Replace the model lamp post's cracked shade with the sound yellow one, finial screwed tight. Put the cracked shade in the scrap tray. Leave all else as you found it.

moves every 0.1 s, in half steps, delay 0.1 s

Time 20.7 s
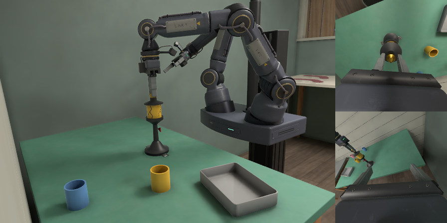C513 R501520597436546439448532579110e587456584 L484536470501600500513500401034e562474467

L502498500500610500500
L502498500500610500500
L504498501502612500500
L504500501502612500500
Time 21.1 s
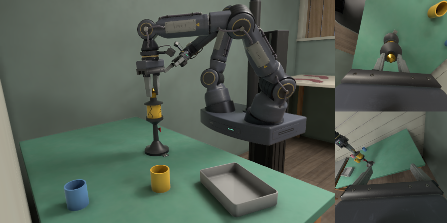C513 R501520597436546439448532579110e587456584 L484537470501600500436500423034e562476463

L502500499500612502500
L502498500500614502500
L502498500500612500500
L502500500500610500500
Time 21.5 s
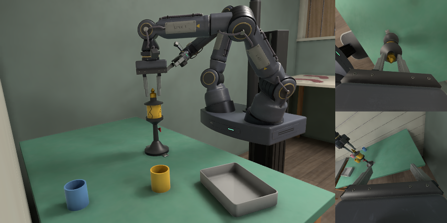C513 R501520597436546439448532579110e587456584 L484537470500600500400500497034e562478459

L502500500500612500500e497516479
L502498500500610500500
L502498500500612500500
L502500500500606502485
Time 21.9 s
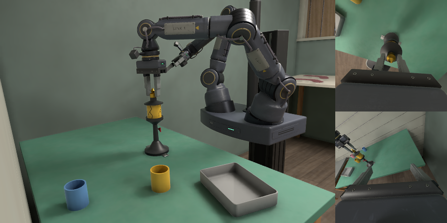C513 R501520597436546439448532579110e587455584 L484537470500600500429500571034e561481456

L502498500500574500500
L502498500500540500500
L502498500500508500500
L504500499500480500500
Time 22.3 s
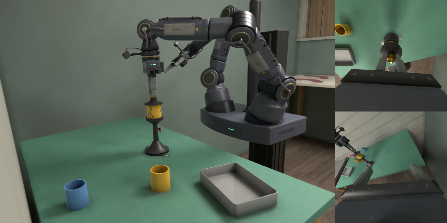C513 R501520597436546439448532579110e587455584 L484537470500600500478500598024e561483454

L504500499500440500500
L504500499500406500500
L504498501500390500500
L504498501500386500500e503492511
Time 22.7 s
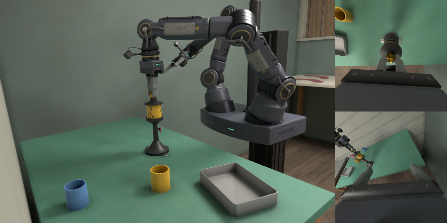C513 R501520597436546439448532579110e587455584 L484537470500600500443500582023e561481455

L504498501500386500500
L502498500500388500500
L502498500500390500500
L502498500500388500500
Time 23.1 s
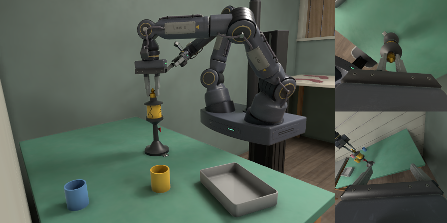C513 R501520597436546439448532579110e587456584 L484537470500600500401500513023e562479458

L502498500500388500500
L502498500500386500500
L502498500500390500500
L502498500500390500500
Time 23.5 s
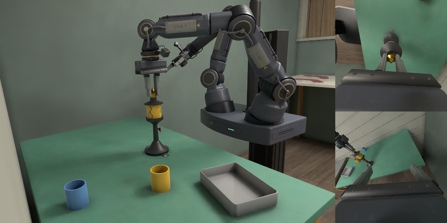C513 R501520597436546439448532579110e587456584 L484537470500600500424500435023e562476462

L502498500500390500500
L502498500500390500500
L502498499500386500500
L502498499500388500500
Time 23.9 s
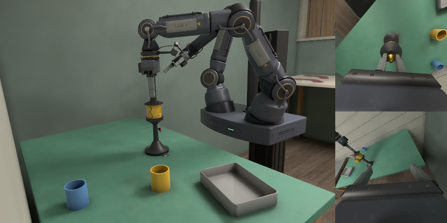C513 R501520597436546439448532579110e587456584 L484537470500600500495500400023e562474467

L502498499500388500500
L502498499500386500500
L502498499500386500500e499496514
L502498499500390500500
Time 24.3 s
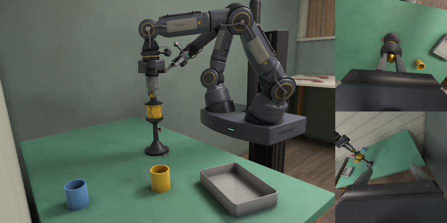C513 R501520598436546439448532579110e587456584 L484537470500600500571500429023e562472471

L502498499500388500500
L502498499500388500500
L502498499500388500500
L502498499500390500500
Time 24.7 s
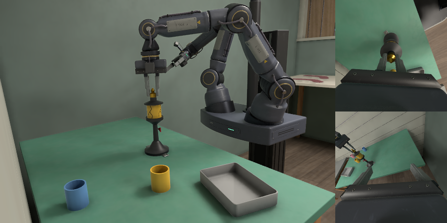C513 R501520598436546439448532579110e587456584 L484537470500600500600500505023e562471475

L502498499500388500500
L502498499500388500500
L502498499500388500500
L502498499500396500500
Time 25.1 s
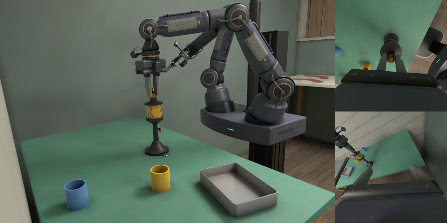C513 R501520598436546439448532579110e587456584 L484536470500600500564500577023e562470480

L504498499500426500500
L504498499500458500500
L504498499500484500500
L504498499500496500500
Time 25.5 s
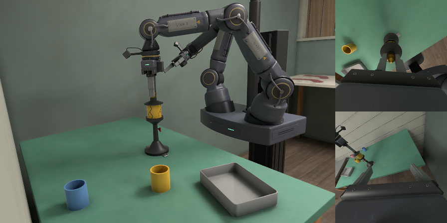C513 R501520598436546439448532579110e587456584 L484536470500600500513500599023e561470484

hold
hold
L504498499500510500511
L504498499500526500500
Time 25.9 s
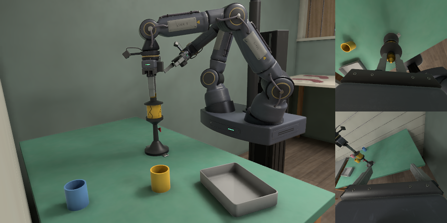C513 R501520598436546439448532579110e587456584 L484536470500600500512500599023e561470484

L504498499500562500500
L502498500500594500500
L502498500500610500500
L502498500500612500500
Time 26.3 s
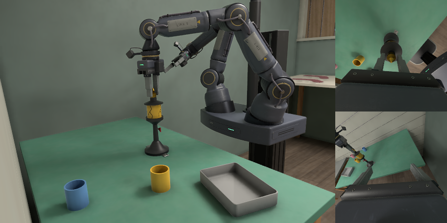C513 R501520597436546439448532579110e587456584 L484536469500600500559500581034e561470481

L502498500500612500500
L502498500500612500500
L504498501500612500500
L504498501500610500500
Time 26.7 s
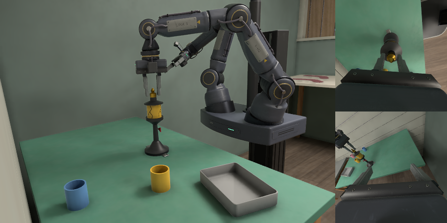C513 R501520597436546439448532579110e587456584 L484536470500600500599500510034e562471476

L502500500500610500500e501508471
L502500500500612500500
L502500500500612500500
L502498500500610500500
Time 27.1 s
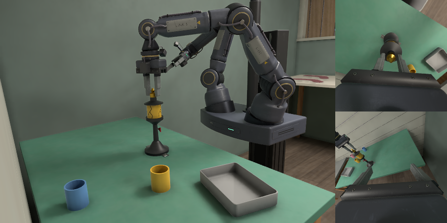C513 R501520597436546439448532579110e587456584 L484536470500600500575500434034e562472471

L502498500500612500500
L502498499500612500500
L504498501500610500500
L502498500500612500500
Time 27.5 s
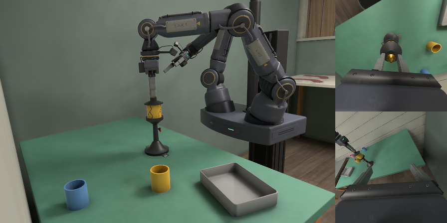C513 R501520597436546439448532579110e587456584 L484536469500600500502500400034e562474467

L502500500500612500500
L502500499500610500500
L504498501500612500500
L504498501500610500500
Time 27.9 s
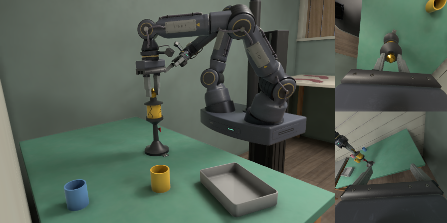C513 R501520597436546439448532579110e587456584 L484537469500600500428500431034e562476463

L502498500500612500500
L502498500500612500500
L502498500500610500500
L502498500500614500500e497518477
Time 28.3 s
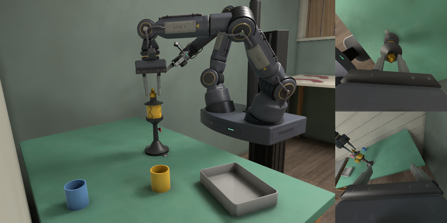C513 R501520597436546439448532579110e587456584 L484536470501600500400501506034e562478460

L502498500500612500500
L502500499500610500500
L502500500502610500500
L502498500502604500485
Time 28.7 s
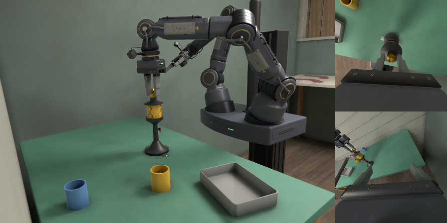C513 R501520597436546439448532579110e587455584 L484536470500600500437501578034e561481456

L502498499500576502500
L502498500500540502500
L502498500500506500500
L504498499500480500500
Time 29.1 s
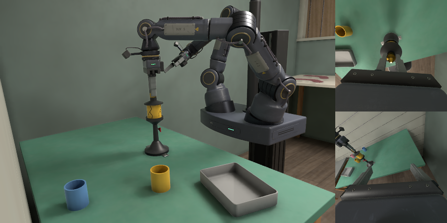C513 R501520597436546439448532579110e587456584 L484536470500600500479500598024e561483454

L504498499500440500500
L504498499500406500500
L504498499500390500500
L504498501500388500500
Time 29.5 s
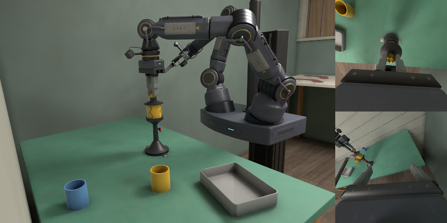C513 R501520597436546439448532579110e587456584 L484536470500600500435500576024e561481455

L504498501500386500500
L502498500500386500500
L502498500500388500500e499492512
L502498500500388500500
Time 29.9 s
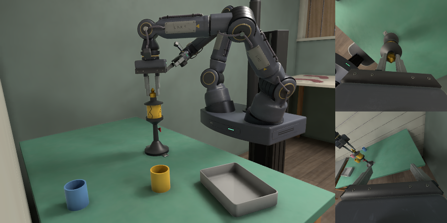C513 R501520597436546439448532579110e587456584 L484536470500600500400500502024e562478459

L502498499500390500500
L502498500500388500500
L502498500500388500500
L502498500500388500500
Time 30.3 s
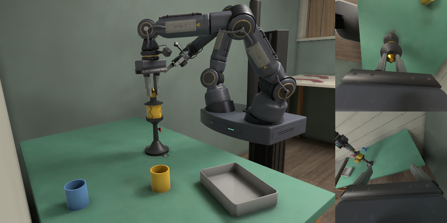C513 R501520597436546439448532579110e587455584 L484536470500600500430500428024e562476462

L502498500500388500500
L502498499500390500500
L502498499500386500500
L502498499500390500500
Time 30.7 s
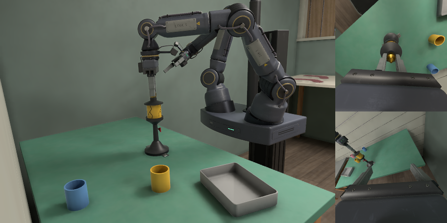C513 R501520597436546439448532579110e587455584 L484536470500600500505500400024e562474466

L502498500500388500500
L502498499500388500500
L502496499500388500500
L502496499500388500500
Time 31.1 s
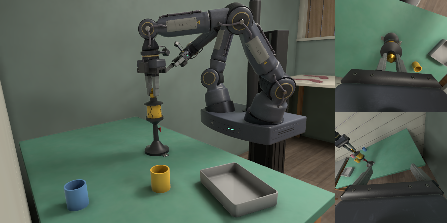C513 R501520597436546439448532579110e587455584 L484536470500600500577500437024e562472471

L502496499500388500500e501496515
L502496499500390500500
L502496499500388500500
L502494499500388500500
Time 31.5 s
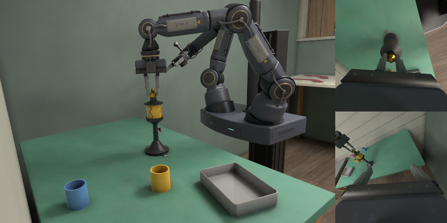C513 R501520597436546439448532579110e587456584 L484536470500600500599500514024e562471475

L502494499498390500500
L502494499498388500500
L502494499500386500500
L502492499500396500500
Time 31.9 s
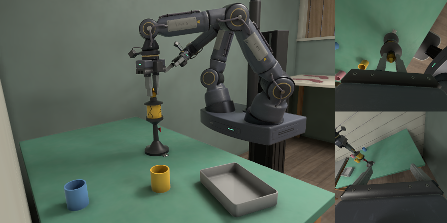C513 R501520597436546439448532579110e587456584 L484536470500600500557500582024e561470480

L504494501500424500500
L504498501498460500500
L504500501500482500500
L502498500
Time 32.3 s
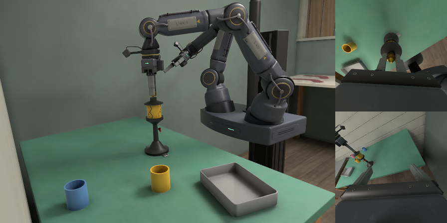C513 R501520597436546439448532579110e587455584 L484535470500600500512500599024e561469483

L502498499500500500500
hold
R502498499500500500490 L502496500
R501500486502496500500 L502486500500502500500
R497502468503492503500 L505476497500504500500
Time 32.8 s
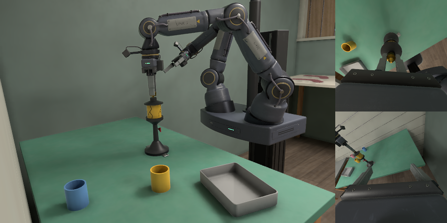C513 R501520597436546439448532579110e587456584 L484535470500600500512500599024e561470484

R494502439505486503500 L510470486500506500500
R492504414507480504500 L516470469500506500500
R488506396509476506500 L524482442500508500500
R488506390509474506500 L534494420500510500500
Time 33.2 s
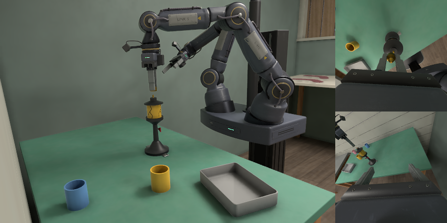C513 R500521585442548434439528574100e590457584 L485530466500600500515500599024e562469482

R487506386509472506500 L539500407500512500500
R487506384511472507500 L542504403500514502500
R487508384511472507500 L538522412500514500500
R488508388509472506500 L532544428500514500500
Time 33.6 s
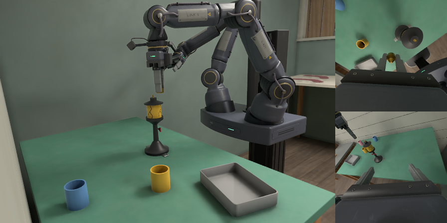C513 R496523561453551427424520562100e591457589 L493530448500600500524500597024e567468474

R484508387509472506500 L521570447498516500500
R484506387509472506500 L514588468498516500500
R485506385509472506500 L510602484500514500500
R487508386509472506500 L506606491500512502500
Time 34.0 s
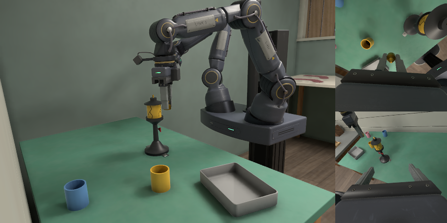C513 R493525537467555423412512547100e579455598 L497544436500600500535500594024e567470468

R488508390511474507500 L503604495500512502500e481524477
R485506391511474505500 L503600495500512500500
R485504391507474506500 L505600495500512500500
R484504395505476505500 L503594495500512500500
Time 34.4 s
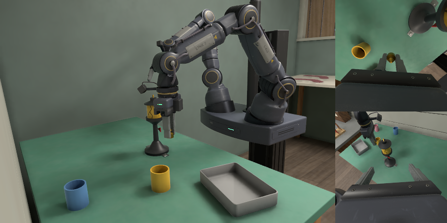C513 R489527512481561423404506528100e551456606 L498567434500600500543500590024e563475463

R486512396507478506500 L505586495500510500500
R487524394507480506500 L505578495500508500500
R490538399505484503500 L505558497500506502500
R492548414503492503500 L502534500
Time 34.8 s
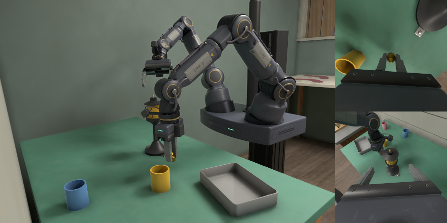C513 R486530490492564423401501512100e522464601 L499587432501600500550500586024e557483460

R496542439 L501514502
R497530462500500500500
R498514483500500500500 L502500500
R499506496
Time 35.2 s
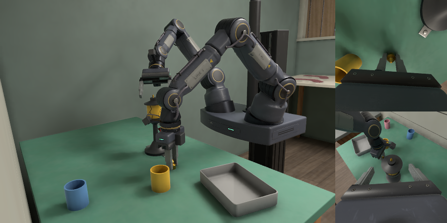C513 R485539475494565424400500508100e511468588 L499592432499600500551500586024e555484459

hold
hold
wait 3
R503498503
hold
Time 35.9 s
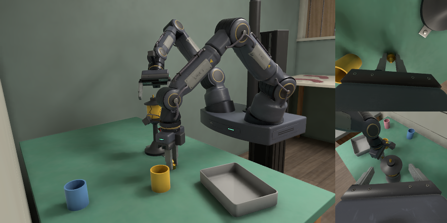C513 R484539475494565424400500508100e510468587 L499592432500600500551500586024e555485459

hold
hold
R500504492500500500488 L502500500500500500526
R500512482
R499524471
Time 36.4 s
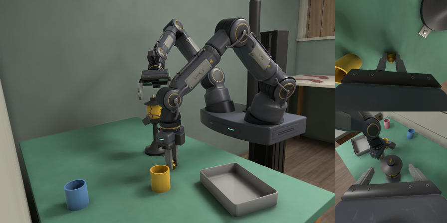C513 R485540474494565424400500508100e510468586 L499592432500600500551500586024e555485459

R498528465
R500526467
R499516477
R500506490
